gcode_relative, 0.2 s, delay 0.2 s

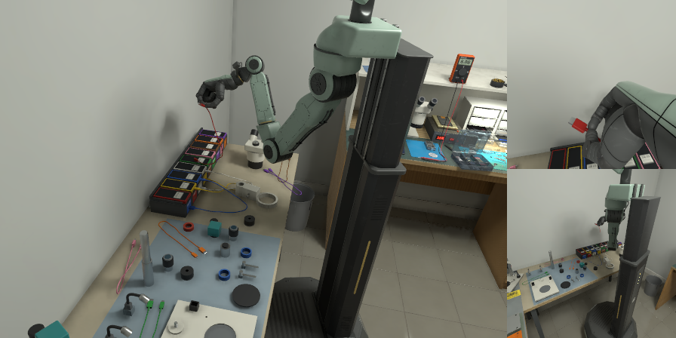R 481 -311 1157, 41 51 -76, 77 -63 -1, 0, tips 22 45 129, 25 62 131, 9 54 77, -13 51 68. Base. Camera 456 1127 1745, -11 -85 -52, -99 9 6

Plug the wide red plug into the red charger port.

G91 G1 X-9.4 Y17.5 Z-35.0 A-2.5 B2.8 C-7.3 S0.0
